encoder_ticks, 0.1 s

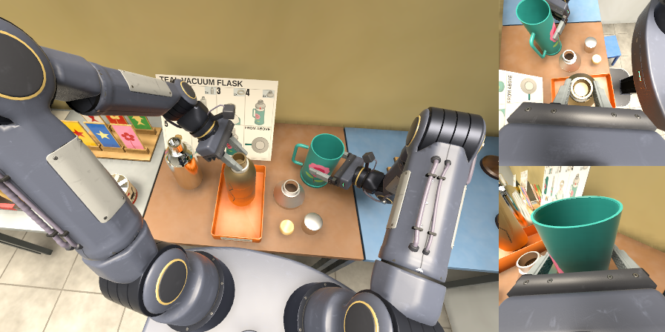R joints 2 68 -31 96 103 79 16, 539 -126 105, 45 85 -27, 88 -47 0, 103. L joints -3 19 -8 117 26 51 65, 383 121 258, -2 -61 -79, -100 4 0, 40. Torso joints 579. Base. Head 13 58. Camera 41 15 798, 52 12 -85, 22 -97 0
2068,2819,1700,3145,3214,2949,2231,103,2012,2259,1952,3378,2347,2624,2793,40,579,0,0,2048,2195,2707

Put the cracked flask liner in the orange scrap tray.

2068,2820,1701,3144,3214,2948,2231,93,2026,2284,1954,3386,2359,2599,2763,30,579,0,0,2048,2193,2706
